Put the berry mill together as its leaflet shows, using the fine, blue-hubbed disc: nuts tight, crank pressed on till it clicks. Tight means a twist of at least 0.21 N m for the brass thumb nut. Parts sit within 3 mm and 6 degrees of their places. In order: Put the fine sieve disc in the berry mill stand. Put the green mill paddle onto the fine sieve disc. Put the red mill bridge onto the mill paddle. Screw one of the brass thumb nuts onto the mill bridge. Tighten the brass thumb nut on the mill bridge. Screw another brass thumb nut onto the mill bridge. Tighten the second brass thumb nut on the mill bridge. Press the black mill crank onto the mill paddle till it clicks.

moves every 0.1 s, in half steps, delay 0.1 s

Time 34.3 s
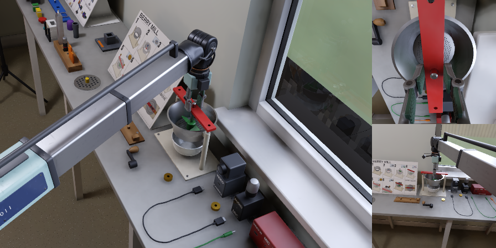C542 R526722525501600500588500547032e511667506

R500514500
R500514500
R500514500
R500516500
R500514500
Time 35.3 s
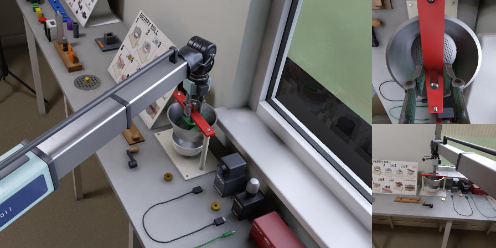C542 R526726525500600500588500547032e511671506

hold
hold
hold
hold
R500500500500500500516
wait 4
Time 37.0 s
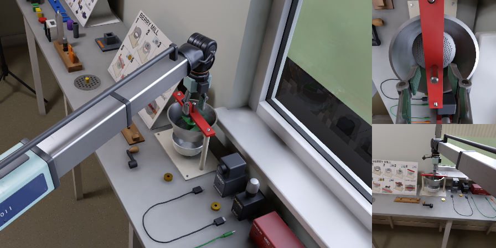C542 R527721524501600500588500548048e511666503

R540438383500482500500
R548450358502478500500
R552466345502474500500
R555490340502472500500
R555514338502472498500
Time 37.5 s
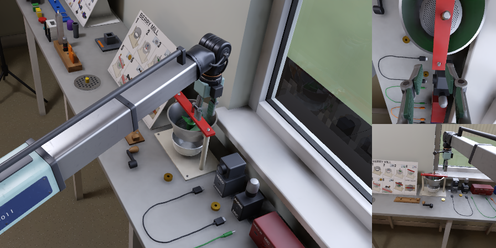C542 R536711499501600501581499559039e519658477

R552548347502472498500
R548576358502472498500
R543604377502470498500
R537626396502470498500
R527646420501472496500
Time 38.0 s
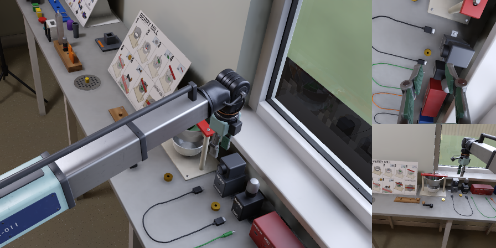C542 R546724469501600503567497574039e525672451

R520656442501474496500
R512652461499478496500
R508638476500482498500
R504606487
R501574494
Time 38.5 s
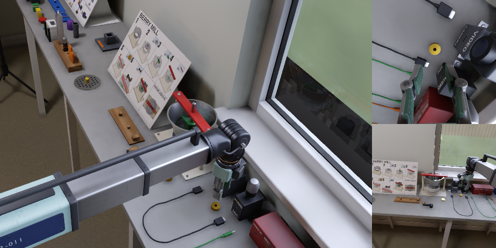C542 R549753459502600504554495584039e527697443

R500542498
hold
hold
hold
hold
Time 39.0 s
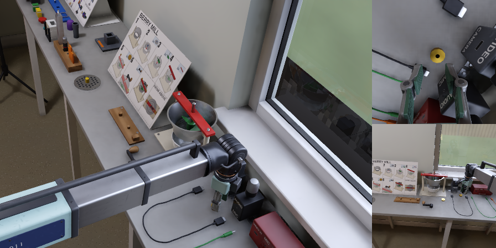C542 R549761459503600504553495585039e527702443

R494508509502494498500
R489518518504488497500
R489534520506484497500
R493542517506486497500
R496542511504490497500
R499532506
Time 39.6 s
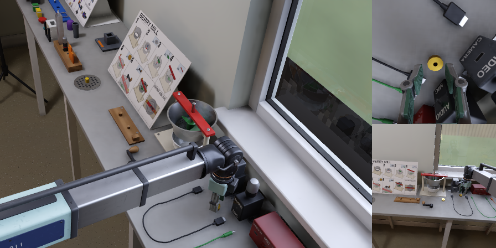C542 R548766462504600507546492588039e525707444

R500520502
hold
hold
hold
R500500500500500500461
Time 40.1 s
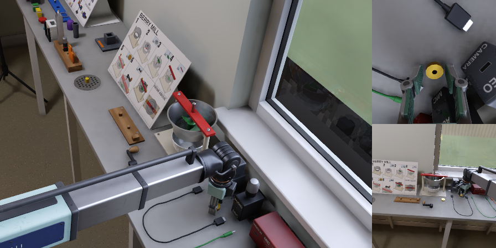C542 R548769462504600508545491589039e525709444

hold
hold
hold
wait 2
R500484500
R500462500
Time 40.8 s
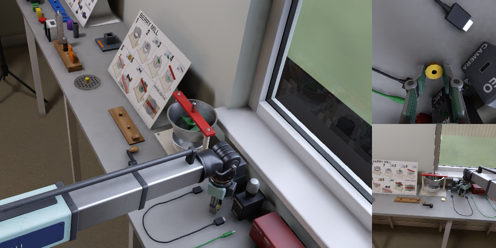C542 R548769462504600508545491589029e525709444

R500424500
R498392500
R498374498
R494372499500496502500
R479374508500480500500
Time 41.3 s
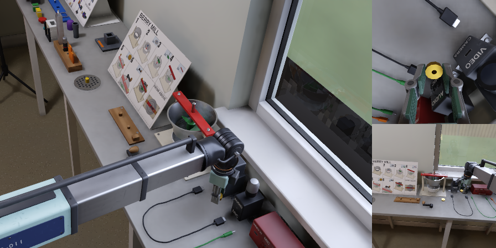C542 R547751462504600508545491589029e524691444

R465374522498460500500
R457378556498436500500
R457386593498418500500
R466404628498406500500
R473422649498402500500
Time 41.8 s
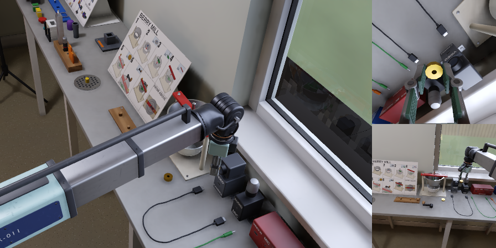C542 R541727472501600508510492599029e520671455

R484442651500410500500
R490460640500422502500
R497480608500446502500
R499494575
R501500542502486500500
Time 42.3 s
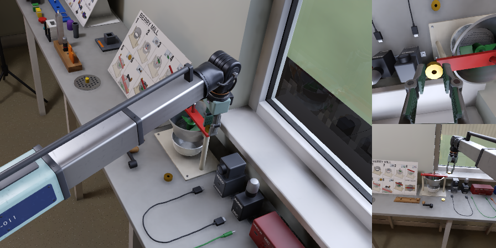C542 R538717499497600506457493590029e522663480

R501500520
hold
hold
hold
hold
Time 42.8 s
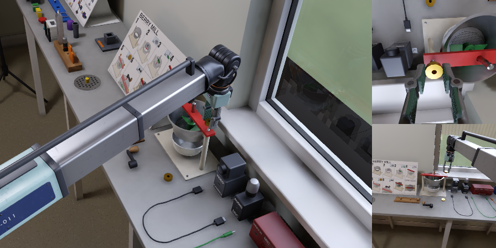C542 R538717503497600507453492588029e522663482

R500502500
R500506500
R500510500
R500512500
R500512500
R500512500
R500512500
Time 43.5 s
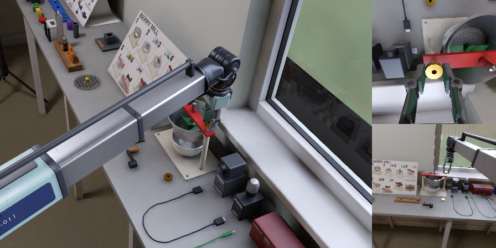C542 R538719503497600507453492588029e522666482

R500514500
R500514500
R500512500
R500510500
hold
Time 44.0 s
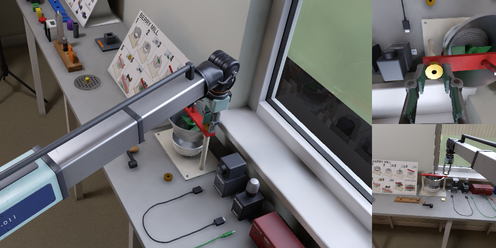C542 R538722503497600507453492588029e522668482

R500500500
hold
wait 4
R498500500500548500500
R498500500500596500500
R498500500500632500500
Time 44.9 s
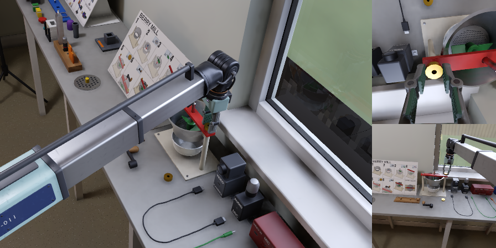C542 R538722503499600507472492596029e521668482

R498500500500646500500
R498500500500650500500
R498500500500652500500
R498500500502652500500
R498500500502652500500
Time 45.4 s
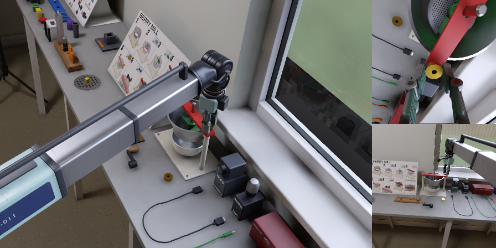C542 R538722503506600505568492573029e517668483

R498500500502652500500
R498500500502652500500
R498500502500652500500
R498500502500654500500
R498500502500654500500
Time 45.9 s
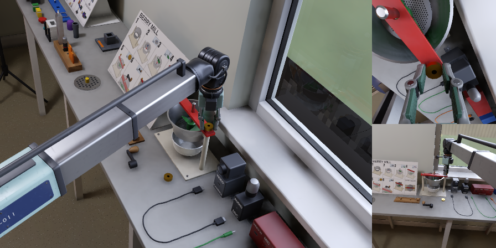C542 R538722503507600497597492476029e516668487

R500500502500654500500
R500500502500652500500
R500500500500652498500
R500500500500652498500
R500500500500652500500
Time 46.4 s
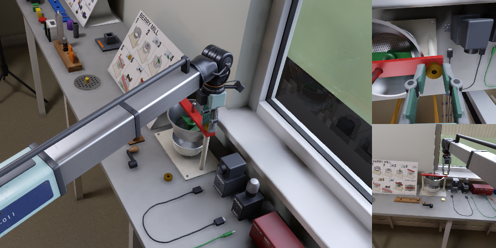C542 R538722503501600493525492404029e520668490

R500500500500652500500
R500500500500652500500
R500500500500654500500
R500500500500654500500
R500500500500654500500
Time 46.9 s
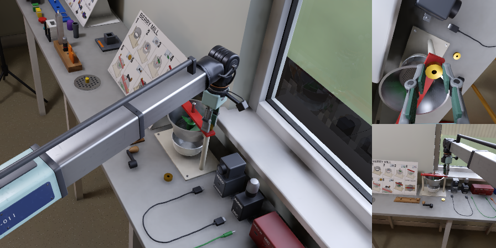C542 R538722503494600495428493431029e524668489

R500500500500652500500
R500500498500652500500
R500500498500644500500
R500500500500606500500
hold
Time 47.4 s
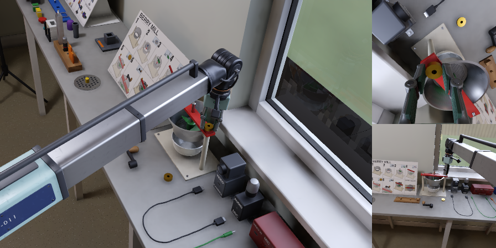C542 R538722503493600502403493523029e524668485

hold
hold
hold
hold
R500500500500452502515
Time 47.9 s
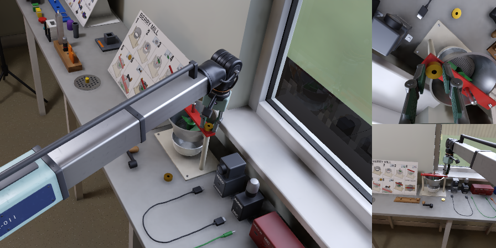C542 R538722503493600503406493533029e524668484

R500500498500404502500
R500500498500366500500
R500502498500352500500
R500502500500346498500
R500502500502344498500
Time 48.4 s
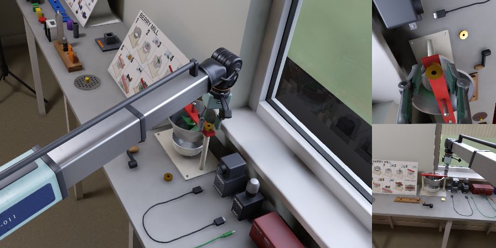C542 R538722503493600497412493453044e524668487

R500500500504344497500
R500500500504344497500
R500500500506344497500
R500500500506342499500
R500500500506342499500
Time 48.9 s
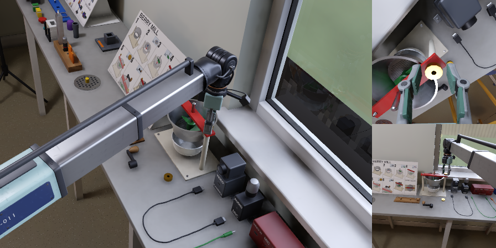C542 R538722503499600496501496400044e521668488

R500502500504342501500
R498502500504344501500
R498502500503344504500
R500500500503344504500
R500500500500344502500
